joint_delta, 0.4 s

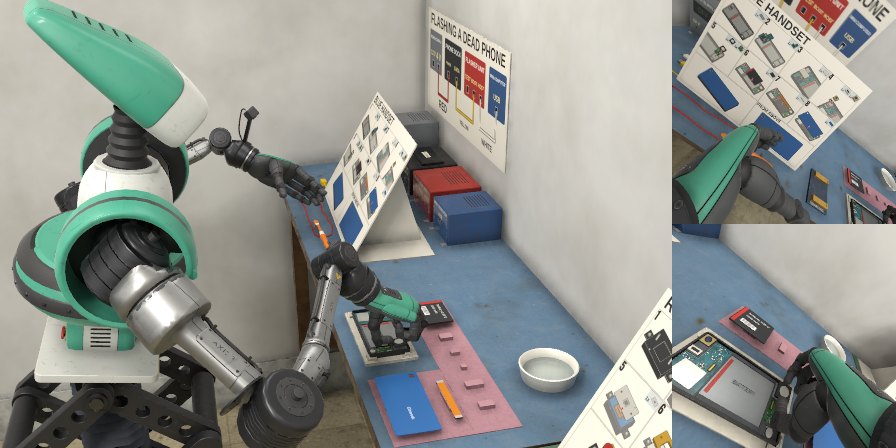R joints 53 35 -62 119 19 -88 65, 492 -57 19, 5 1 -100, 100 1 5, 10, tips 17 29 106, 18 63 108, 6 43 69, -10 41 61, -22 40 55. L joints -35 39 57 125 96 -59 50, 392 400 142, 38 -82 -42, -80 -52 30, 96, tips 15 12 123, 21 -106 124, 4 -106 125, -13 -107 122, -28 -104 102. Torso joints 205. Base. Camera 172 -1289 842, 16 90 -42, 98 -19 -4

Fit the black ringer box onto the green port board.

R495500495497485506507498t500501499i500497499m500500500r500500500l500499500 Lt500500500m500500500 B500500500
